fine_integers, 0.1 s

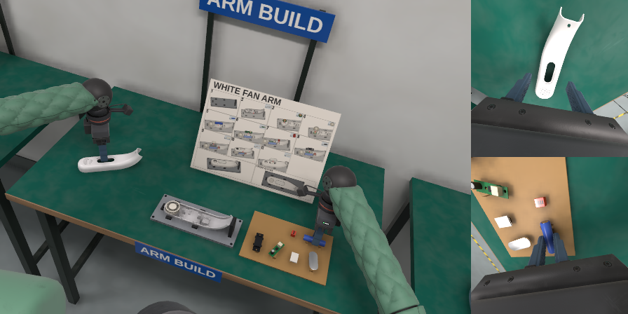R 310 -775 23, -16 14 -98, 73 -65 -21, 16. L 804 -272 73, 0 0 -100, -99 16 0, 70. Base. Camera -143 -172 964, 61 -38 -69, -41 -90 13
30961,-77479,2305,-26881,-11986,1350,1644,80367,-27208,7328,20319,-23954,-58,6957,0,0,0

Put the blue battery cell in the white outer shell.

31057,-77377,3213,-26899,-11994,1331,41,80367,-27210,7329,20320,-23954,-59,6957,-1,0,-1
